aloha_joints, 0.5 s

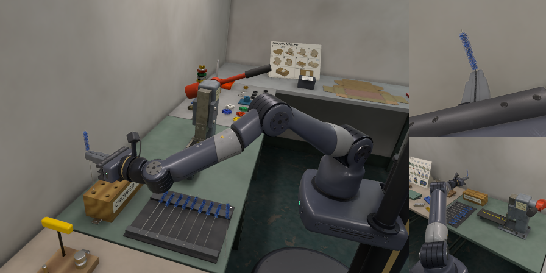R joints -36 71 38 -105 48 114, 798 343 207, 98 -17 -4, -17 -98 0, 1. Torso joints 462. Base. Camera 330 963 660, 20 -87 -46, -96 -26 6
[-0.633, 1.247, 0.662, -1.836, 0.846, 1.995, 0.01, 0.462, 0.000, 0.000, 0.000]

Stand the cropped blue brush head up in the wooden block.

[-0.635, 1.338, 0.649, -1.898, 0.870, 2.091, 0.00, 0.462, 0.000, 0.000, 0.000]
